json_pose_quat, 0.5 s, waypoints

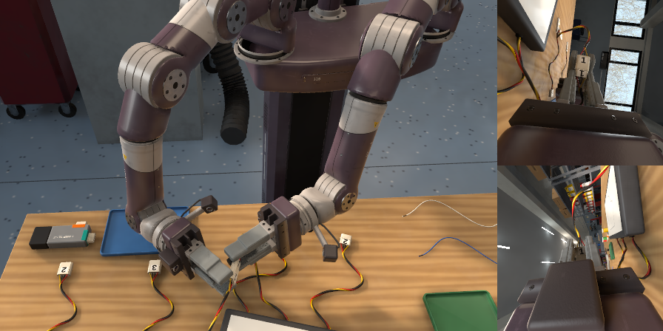R 508 -368 105, 85 52 11, 6 12 -99, 23. L 471 -341 106, 38 -92 -8, -5 -11 99, 20. Camera 869 -406 707, -70 16 -69, 22 98 -1
{"right": {"position": [0.508, -0.368, 0.105], "rotation": [0.663, -0.568, 0.347, -0.343], "gripper": 0.023}, "left": {"position": [0.471, -0.341, 0.106], "rotation": [0.658, 0.728, 0.109, 0.162], "gripper": 0.020}}

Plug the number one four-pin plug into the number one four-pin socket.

{"right": {"position": [0.508, -0.369, 0.106], "rotation": [0.663, -0.568, 0.348, -0.342], "gripper": 0.040}, "left": {"position": [0.470, -0.341, 0.106], "rotation": [0.659, 0.727, 0.107, 0.161], "gripper": 0.000}}
